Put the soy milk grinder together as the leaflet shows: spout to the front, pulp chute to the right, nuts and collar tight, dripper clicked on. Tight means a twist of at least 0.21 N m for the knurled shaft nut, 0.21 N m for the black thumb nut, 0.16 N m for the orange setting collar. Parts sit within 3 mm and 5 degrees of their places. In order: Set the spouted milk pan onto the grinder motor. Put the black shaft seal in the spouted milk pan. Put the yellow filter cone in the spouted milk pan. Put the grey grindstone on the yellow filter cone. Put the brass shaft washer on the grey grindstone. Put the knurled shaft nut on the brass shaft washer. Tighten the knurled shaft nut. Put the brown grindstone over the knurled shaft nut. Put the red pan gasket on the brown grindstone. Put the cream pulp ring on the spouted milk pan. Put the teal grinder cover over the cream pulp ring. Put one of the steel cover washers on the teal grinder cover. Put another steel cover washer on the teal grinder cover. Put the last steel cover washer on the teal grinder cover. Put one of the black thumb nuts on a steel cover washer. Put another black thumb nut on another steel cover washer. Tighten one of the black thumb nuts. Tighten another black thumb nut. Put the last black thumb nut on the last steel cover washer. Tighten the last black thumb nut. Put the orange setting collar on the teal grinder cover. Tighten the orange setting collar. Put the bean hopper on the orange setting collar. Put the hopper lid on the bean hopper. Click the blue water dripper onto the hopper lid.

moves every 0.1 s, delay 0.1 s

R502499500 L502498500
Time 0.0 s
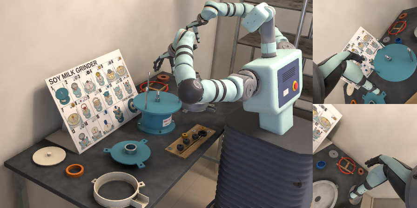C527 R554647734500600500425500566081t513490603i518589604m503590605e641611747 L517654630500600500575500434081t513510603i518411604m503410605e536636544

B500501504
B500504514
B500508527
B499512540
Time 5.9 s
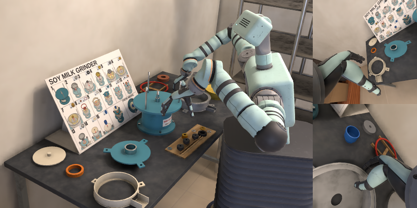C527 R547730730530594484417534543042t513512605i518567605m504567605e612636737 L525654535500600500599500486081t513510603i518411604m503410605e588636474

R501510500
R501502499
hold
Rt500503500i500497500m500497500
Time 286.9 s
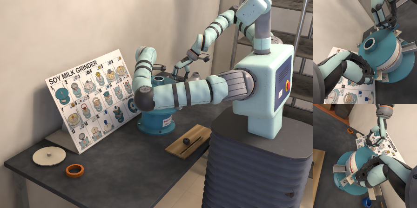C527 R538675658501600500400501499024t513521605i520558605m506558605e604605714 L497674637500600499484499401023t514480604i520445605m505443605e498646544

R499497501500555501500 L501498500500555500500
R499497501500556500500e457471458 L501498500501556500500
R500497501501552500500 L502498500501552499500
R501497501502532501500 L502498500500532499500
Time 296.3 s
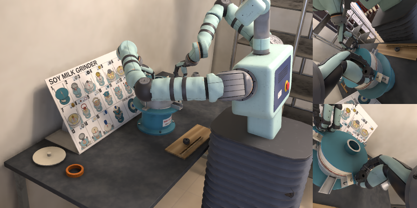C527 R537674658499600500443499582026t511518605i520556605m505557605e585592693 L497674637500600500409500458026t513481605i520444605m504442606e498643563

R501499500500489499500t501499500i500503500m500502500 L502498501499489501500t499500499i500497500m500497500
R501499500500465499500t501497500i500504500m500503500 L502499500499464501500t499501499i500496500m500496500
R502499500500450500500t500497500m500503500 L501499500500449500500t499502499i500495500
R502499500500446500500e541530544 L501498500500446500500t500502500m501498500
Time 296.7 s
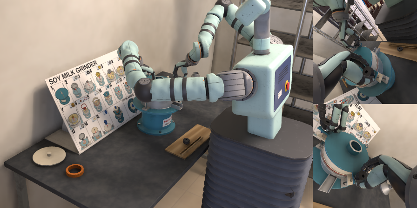C527 R537674658501600500420500560032t513515605i520560605m505560605e592599704 L497675637500600499427499431031t512483604i520440605m504438606e497644553

R502499500499445500500m500502500 L501498500500445501500e500497468
R502500499499444500500t500501500i500501500 L501499500501445501500
R502500500499446500500 L501499500501447500500t501499500
R501499500499451500500 L500498500501451500500
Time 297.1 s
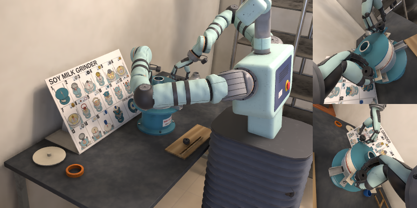C527 R537675658501600501402502481035t513515605i520561605m505562605e607608716 L497675637500600498501498400035t512485604i520437605m505437606e497640542

R499498500499453500500t500501500e506521508 L500499499501453500500
R499498500499450500500 L500499499500450501500
R501499499498446500500t500505500i500497501m500496500 L500499500500446501500t500497500i500504500m500504500
R501498499497445500500t500506500i500496501m500495500 L500498500500445501500t500496500i500505500m500506500
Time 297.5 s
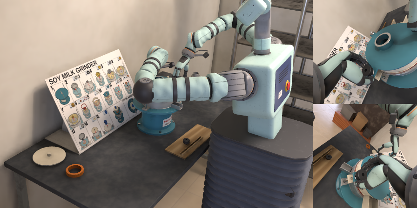C527 R537675658501600502441502419034t513516605i520562605m505562605e607618718 L497675637501600499570499429034t513484604i520437605m505437606e496634550

R501498498498450500500t500506500i500495500m500495500 L501497499500450501500t500496500i500505500
R501498497498465500500t500505500i500498500m500499500 L501497499499466501500t500496500i500505500m500506500
R501498498499488500500t500505499i499496499m500498499 L501497499499489501500t500496500i500501500m500501499
R501498498500520500500t499511497i499494498m500496498 L502498498499520501500t500496499i499502499m500504498
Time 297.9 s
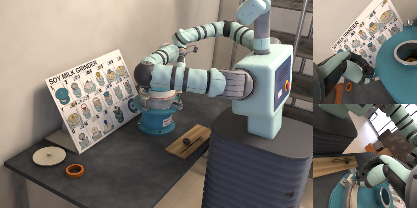C527 R537675658500600499499499400026t514520605i520559606m505559606e599625715 L496675638501600500598499481026t513481604i520442606m506442606e497626561

R501498498501545500500t500517495i499491498m500492497 L502498498500544500500t501490497i499505498m500506497
R500498499501554500500e524472506 L502498499500554500500t501485496i499508498m500510497
R499498499500554500500t501517495i499491498 L501498499501555500500
R500498499499551501500t501517495 L501498499501552500500i499508498
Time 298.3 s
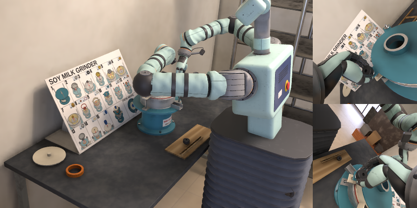C527 R537675658501600501438502421024t513521605i521557605m506558605e608614718 L497675637501600498568498426023t513478604i520443605m506441606e496637546

R500498499499548501500i498493498 L501498499501550500500m499511496
R500498500500549501500 L501498500501550500500
R500497500500552501500 L501498500501551500500
R499497500501554501500 L502498499501553500500
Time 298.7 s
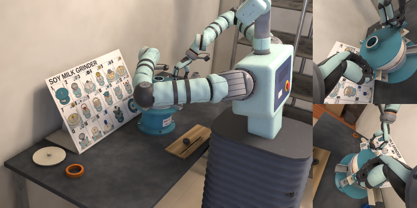C527 R537675658501600500401501485024t512521604i520557605m506557605e605606715 L497675637500600499497499400023t514479604i520444605m505443605e497642543

R499497500501555501500 L502498500500554500500
R500497500501555501500 L502498500500555500500
R500497501501553500500t504517495e460470454 L502498500500554500500t499485496m501508497
R500496501502536500500 L502497500500537500500
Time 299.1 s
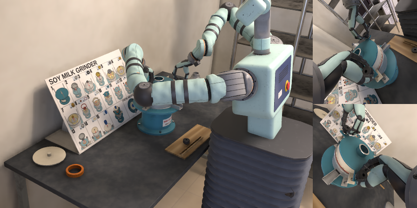C527 R537675658500600498422501562024t511521604i520557605m506557605e588596699 L497675637500600500425500434023t514479604i520445605m504444605e497643558

R501496500502515500500 L503497500500514500500
hold
Li499505499
L502498500500500500500
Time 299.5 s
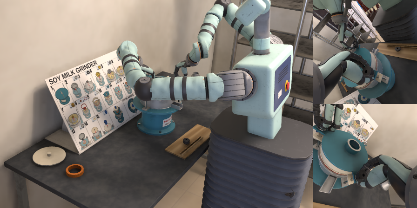C527 R537675658500600499438500579024t512520604i520556605m506557605e586593695 L497675637500600500412500453023t513480604i520445605m506444605e498642561

hold
hold
hold
Lt499485496i500504499m499507498
R500497501501503500500t502508498i500497499m500497499 L503498500499504501500t499493499i500502500m500503499
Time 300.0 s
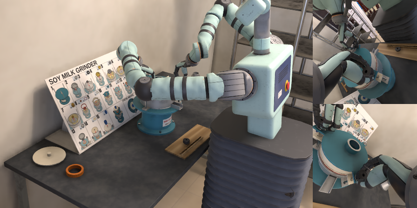C527 R537675658500600500438500579024t512520604i520557605m506557605e586593694 L497675637501600501412501453023t513480604i520445605m505444605e498642561

R500497501501507500500t500499500i500501500m500501500 L503498500499507501500t500501500i499500500m501500500
R501497500500507500500 L502498501500506501500i500499500m501499500
R501497500500502500500t500499500i500502500m500502500 L502498501500501501500t500501500i500498500m500498500
R501498500500480499500t500499500i500503500m500502500 L502499500499480501500t499501500i500497500m500497500
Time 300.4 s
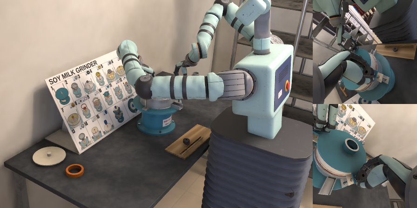C527 R537675658500600500444500583028t512518605i520558605m506559605e585592692 L497674637500600501409500459027t514483605i520444605m506443606e498642563

R501499500500457499500t500497500i500504500m500504500 L501499500499457500500t499502500i500496500m500496500
R502499500500447500500m500503500 L501498500500447500500t500502500
R502499501500445501500 L501498500500445500500t500501500i500496500m500497500
R502499501500444500500t500499500 L500498500501445500500
